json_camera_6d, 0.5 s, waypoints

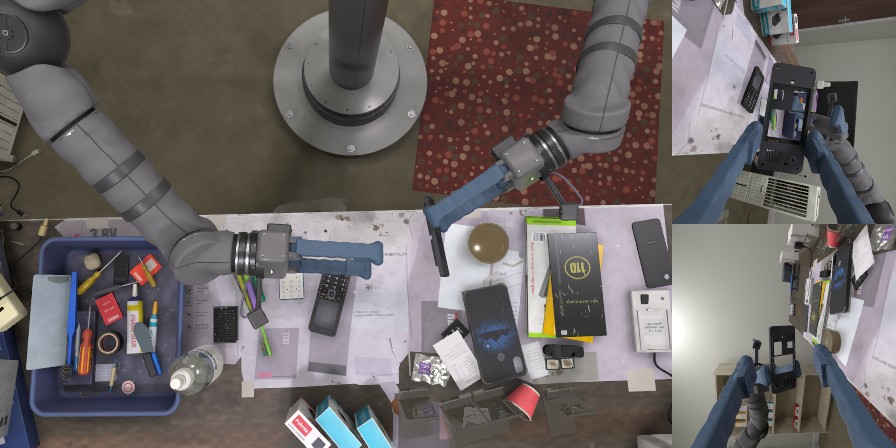R 46 55 724, 99 7 12, -14 35 93, 68. L 162 -11 745, -80 54 26, -38 -12 -92, 50. Camera 901, 1 -12 -99
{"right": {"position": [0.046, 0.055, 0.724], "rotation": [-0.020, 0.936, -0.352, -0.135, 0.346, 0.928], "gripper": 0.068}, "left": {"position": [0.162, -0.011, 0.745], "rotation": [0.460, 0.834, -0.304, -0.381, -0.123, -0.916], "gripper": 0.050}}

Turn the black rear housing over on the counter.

{"right": {"position": [-0.001, 0.046, 0.753], "rotation": [0.478, 0.334, -0.812, -0.257, 0.938, 0.234], "gripper": 0.063}, "left": {"position": [0.154, 0.007, 0.804], "rotation": [0.071, 0.869, -0.490, -0.901, -0.155, -0.405], "gripper": 0.028}}
